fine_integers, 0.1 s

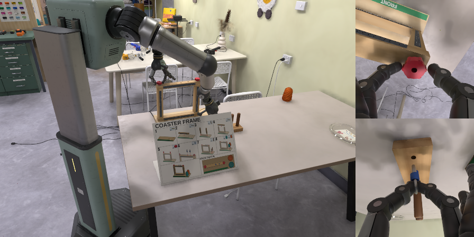R 570 -449 834, 38 -32 -87, 65 76 0, 0, tips 0 -5 145, 23 81 144, 0 5 146, -23 78 145. L 468 -67 1042, 1 -1 -100, -90 44 -1, 39, tips 0 29 145, 23 -100 131, 0 -27 146, -23 -98 133. Base. Camera -698 -935 1594, 74 46 -49, 53 -85 1
57029,-44857,83362,9139,24781,-2386,0,0,-523,14459,2303,8121,14403,0,477,14563,-2303,7796,14518,46822,-6715,104183,-16613,26638,-144,3901,0,2941,14495,2303,-10014,13141,0,-2730,14641,-2303,-9789,13327,0,0,0

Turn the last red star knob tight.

57020,-44860,83357,9134,24778,-2397,0,0,270,14065,2303,8084,14422,0,-528,14062,-2303,7812,14477,46848,-6835,104297,-16502,26711,-123,2252,0,2276,14495,2303,-10270,12891,0,-1963,14641,-2303,-10202,12917,-6,-2,-2
